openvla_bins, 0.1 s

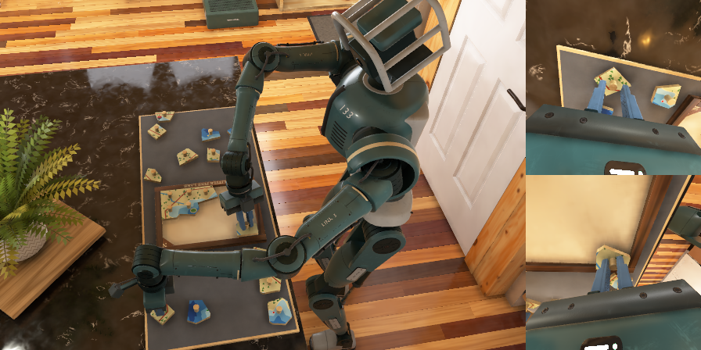R -47 137 1452, 11 80 59, 88 -36 32, 13. L -257 324 1283, -3 65 76, -16 -75 64, 27. Base. Camera 1236, 2 -66 -75

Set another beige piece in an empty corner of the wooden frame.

129 130 129 128 128 128 1 128 130 130 128 128 128 63 128 128 128
